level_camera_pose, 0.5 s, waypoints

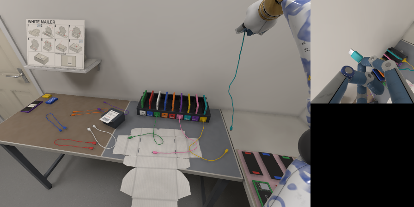R 337 83 576, 21 43 88, -10 90 -42, 12, tips 0 28 99, 5 4 143, -7 3 144. Base. Camera 721, 0 60 80, 100 0 0
R584521394521543588490590458012t500500500i500500500m500500500 B500500500

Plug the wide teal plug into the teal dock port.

R593535405524542588489591460000i494498497m504501498
